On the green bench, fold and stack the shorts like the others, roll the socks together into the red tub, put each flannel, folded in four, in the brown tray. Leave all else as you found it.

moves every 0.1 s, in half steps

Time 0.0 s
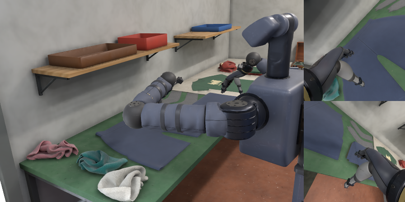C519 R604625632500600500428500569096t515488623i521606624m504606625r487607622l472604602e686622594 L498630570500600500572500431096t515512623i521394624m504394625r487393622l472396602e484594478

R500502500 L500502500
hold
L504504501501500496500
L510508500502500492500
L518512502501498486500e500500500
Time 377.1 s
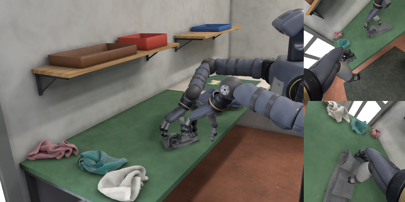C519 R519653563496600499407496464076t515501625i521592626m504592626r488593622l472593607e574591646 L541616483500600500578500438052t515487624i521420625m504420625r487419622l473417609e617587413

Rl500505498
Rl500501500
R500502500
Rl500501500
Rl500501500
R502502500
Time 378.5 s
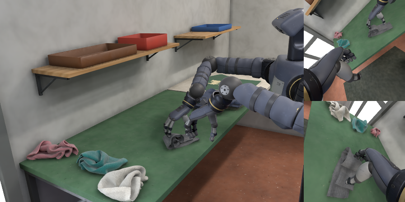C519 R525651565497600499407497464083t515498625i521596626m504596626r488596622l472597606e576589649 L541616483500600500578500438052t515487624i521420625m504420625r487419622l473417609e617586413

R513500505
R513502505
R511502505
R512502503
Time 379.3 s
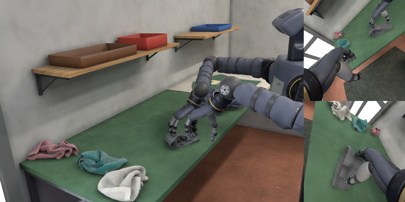C519 R530651567497600499407497464083t515498625i521596626m504596626r488596622l472597606e579590653 L541616482500600500578500438052t515487624i521420625m504420625r487419622l473417609e617586413

R513502505
R514502503
R512502503
R511504505
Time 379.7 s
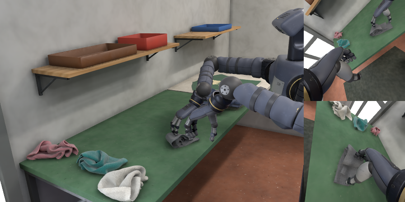C519 R533651568497600499407497463083t515498625i521596626m504596626r488596622l472597606e580590654 L542616482500600500578500438052t515487624i521420625m504420625r487419622l473417609e617586413

R513504505
R513504505
R513504505
R513504505
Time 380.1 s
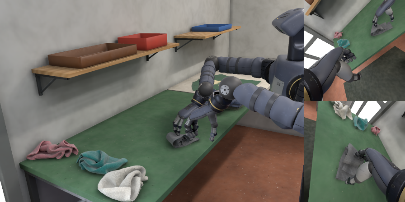C519 R536652570497600499407497463083t515498625i521596626m504596626r488596622l472597606e581590656 L542616483500600500578500438052t515487624i521420625m504420625r487419622l473417609e617586413

R513504505
R512504503
R511504505
R513502505e506486508
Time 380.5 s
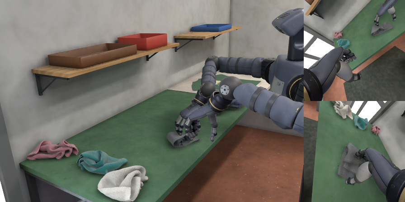C519 R538652570497600499407497464083t515498625i521596626m504596626r488596622l472597606e582591658 L541616483500600500578500438052t515487624i521420625m504420625r487419622l473417609e617586413

R514502503
R512502503
R511504505
R513504505
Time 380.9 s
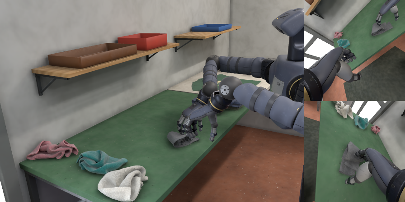C519 R541652572497600499407497464083t515498625i521596626m504596626r488596622l472597606e583590659 L541616482500600500578500438052t515487624i521420625m504420625r487419622l473417609e617586413

R513504505
R513502505
R514502503
R512504503
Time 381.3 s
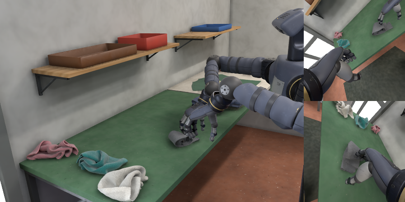C519 R544652573497600499407497463083t515498625i521596626m504596626r488596622l472597606e585590660 L541616483500600500578500438052t515487624i521420625m504420625r487419622l473417609e617586413

R511504505
R513504505
R513504505
R513504505
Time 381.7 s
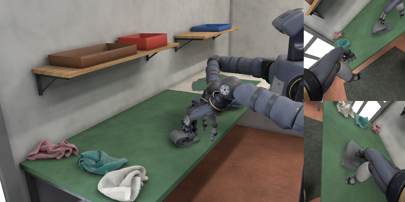C519 R547652574497600499407497464083t515498625i521596626m504596626r488596622l472597606e586591662 L542616483500600500578500438052t515487624i521420625m504420625r487419622l473417609e617586413

R512502503
R512502503
R513504505
R509504504
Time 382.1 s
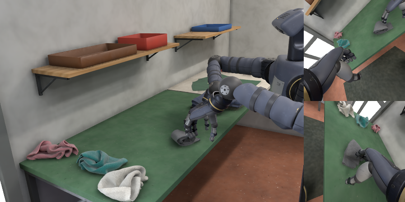C519 R550652575497600499407497464083t515498625i521596626m504596626r488596622l472597606e587591663 L541616482500600500578500438052t515487624i521420625m504420625r487419622l473417609e617586413

hold
hold
hold
R498500498
R496482491502498500500
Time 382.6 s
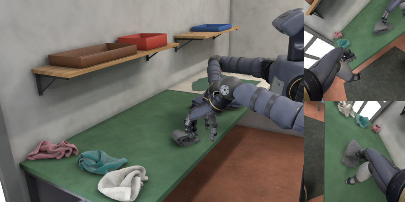C519 R550652575497600499407497463083t515498625i521596626m504596626r488596622l472597606e588591663 L541616483500600500578500438052t515487624i521420625m504420625r487419622l473417609e617586413

R483466484
R455466473e476470472
R430480466e466474460
R417496461e461484452
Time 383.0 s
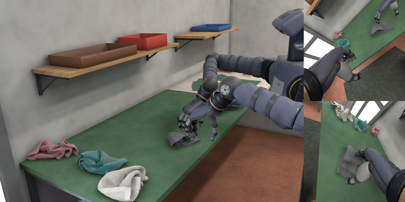C519 R539646569497600500407497463083t515498625i521596626m504596626r488596622l472597606e583586658 L542616482500600500578500438052t515487624i521420625m504420625r487419622l473417609e617586413

R415508460e463496453
R420522464e464508449
R429530468e471516457
R457540480e482518471
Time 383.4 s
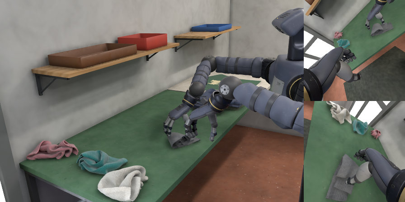C519 R523650561498600500407498463083t515498625i521596626m504596626r488596622l472597606e575588647 L541616482500600500578500438052t515487624i521420625m504420625r487419622l473417609e617586413

R487546495e492518490
R507532504
R517512508
R519502508
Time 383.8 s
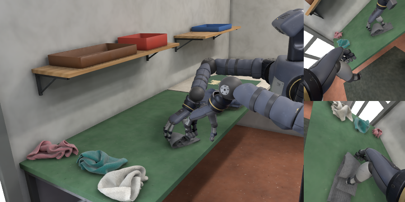C519 R524655562497600500407497463083t515498625i521596626m504596626r488596622l472597606e575591646 L541616483500600500578500438052t515487624i521420625m504420625r487419622l473417609e617587413

R519500508
R517500506
R517498506
R517498506
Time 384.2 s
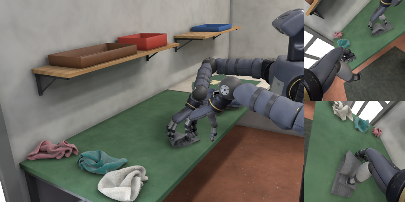C519 R528654564497600499407497463083t515498625i521596626m504596626r488596622l472597606e576591649 L541616482500600500578500438052t515487624i521420625m504420625r487419622l473417609e617587413

R519498506
R517500506
R517500506
R517500506
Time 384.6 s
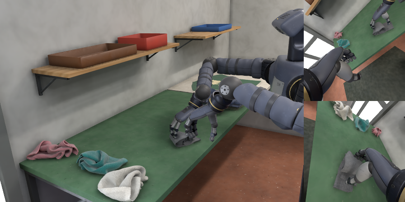C519 R532653565497600499407497463083t515498625i521596626m504596626r488596622l472597606e578591651 L541616482500600500578500438052t515487624i521420625m504420625r487419622l473417609e617587413

R519498506
R517498508
R517500508
R517500506
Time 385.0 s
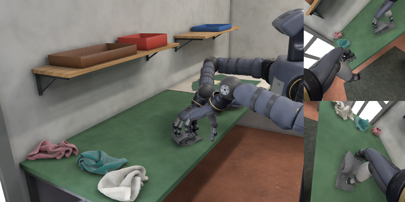C519 R536653567497600500407497463083t515498625i521596626m504596626r488596622l472597606e579591654 L541616483500600500578500438052t515487624i521420625m504420625r487419622l473417609e617587413

R518500504
R517500506e506488508
R519502506e506488508
R519502508
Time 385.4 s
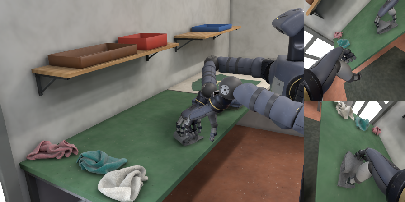C519 R539652568497600500407497463083t515498625i521596626m504596626r488596622l472597606e581590655 L541616482500600500578500438052t515487624i521420625m504420625r487419622l473417609e617586413

R517502506
R517502506
R517502506
R517502506
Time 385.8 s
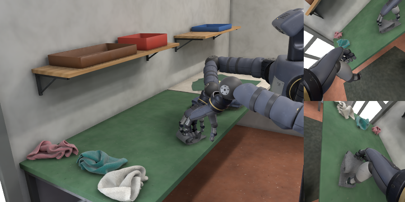C519 R543652570497600500407497463083t515498625i521596626m504596626r488596622l472597606e582590658 L541616482500600500578500438052t515487624i521420625m504420625r487419622l473417609e617586413

R519502506
R519504506
R517504506
R517504508
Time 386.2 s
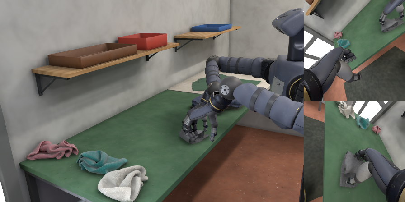C519 R547652571497600499407497463083t515498625i521596626m504596626r488596622l472597606e584591660 L542616483500600500578500438052t515487624i521420625m504420625r487419622l473417609e617586413

R517504506
R517504506
R517504506
R519504506
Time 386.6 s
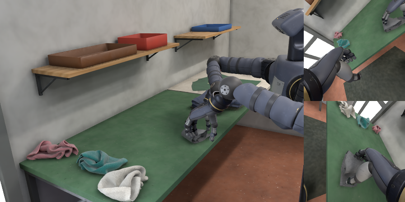C519 R551653573497600499407497463083t515498625i521596626m504596626r488596622l472597606e586591661 L541616482500600500578500438052t515487624i521420625m504420625r487419622l473417609e617586413

R519504506
R517504506
R517504508e508492508
R517502506e506488508
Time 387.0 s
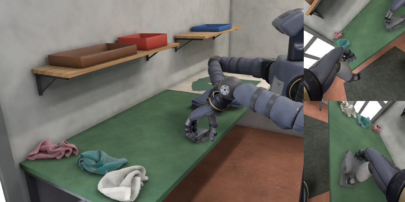C519 R555653574497600500407497463083t515498625i521596626m504596626r488596622l472597606e588592663 L541616483500600500578500438052t515487624i521420625m504420625r487419622l473417609e617586413

R517502506
R519504506
R517504506
R509504504
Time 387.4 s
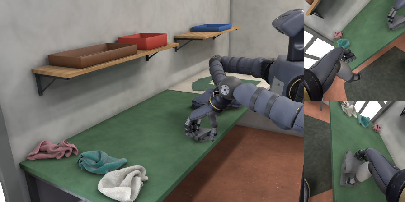C519 R558653576497600499407497463083t515498625i521596626m504596626r488596622l472597606e589592665 L542616483500600500578500438052t515487624i521420625m504420625r487419622l473417609e617587413

hold
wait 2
R500502498
hold
R500496500t500499500r500501500
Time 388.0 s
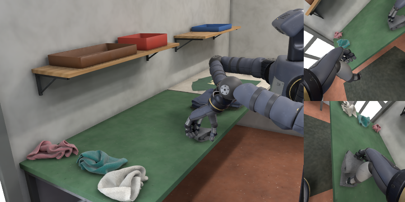C519 R559653576497600500407497463083t515498625i521596626m504596626r488596622l472597606e589592665 L541616483500600500578500438052t515487624i521420625m504420625r487419622l473417609e617587413

R498484500
R496476501498498498500i500501500m500501500r500501500l500501500
R492472500
R485474501500496498500t500498500i500502500m500503500r500502500l500502499
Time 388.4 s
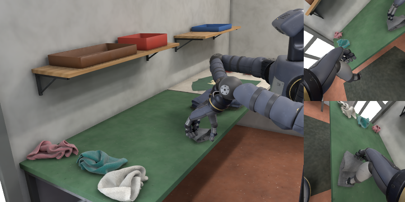C519 R558648576498600499408498462085t514497625i521597626m504597626r488597622l472598606e590589666 L542616483500600500578500438052t515487624i521420625m504420625r487419622l473417609e617587413

R479478503500492498500
R472484504501490496500t501497500i500502500m500503500r500503500
R469490503500492498500i500502500l500502499
R475494501500494500500l500502499e500482498
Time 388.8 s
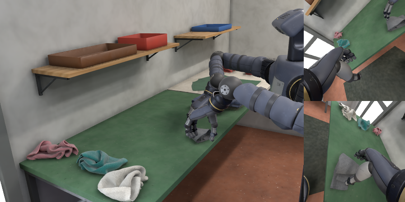C519 R553644577500600499410500456091t515493625i521600626m504600626r488600622l472598605e591586667 L542616483500600500578500438052t515487624i521420625m504420625r487419622l473417609e617587413

R488500499
R496502499
hold
hold
R495512495502496500500t500501500i500499500
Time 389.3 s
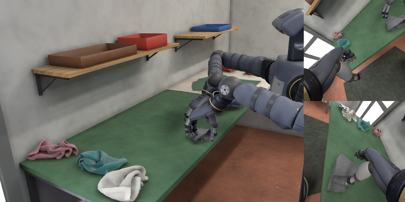C519 R551644577500600499411499455092t515493625i521600626m504600626r488600622l472600605e591585667 L542616483500600500578500438052t515487624i521420625m504420625r487419622l473417609e617586413

R490520492502492498500t500507502i500496501m500498500r500499500
R488528489500488498500t500502501i500498501m500499500
R490530492500488500500t500510502i500495501m500497500
R493534494500490500500t500499500i500501500m501500500
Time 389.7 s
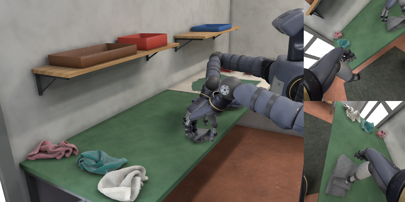C519 R549648575500600500414500449085t515498626i521597627m504599626r488600622l472600605e590587665 L541616482500600500578500438052t515487624i521420625m504420625r487419622l473417609e617586413

R497534497500494500500t500508501i500496500m500498500
R500536498t500514501i500493501m500496500
R500534500t500518501i500491501m500495500
R500532500t499489498i500506499m500502500
